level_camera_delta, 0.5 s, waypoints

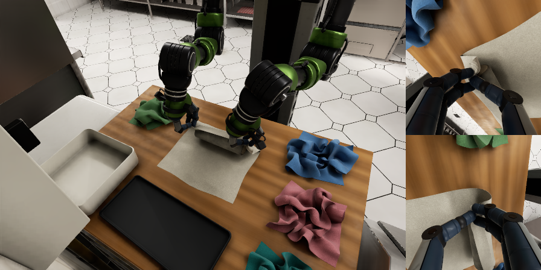R -83 533 560, 17 94 30, 51 -34 79, 0, tips 0 -5 141, 12 6 144, -12 6 144. L 89 532 472, 17 94 30, -90 27 -34, 0, tips 0 3 141, 12 -8 145, -12 -2 143. Base. Camera 600, -5 72 69, 100 7 0

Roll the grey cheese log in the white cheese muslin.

R497501495501500499500t500515492i500486493m500487494 L498503495501500499500t500484490i500516492m500511494 B500500500
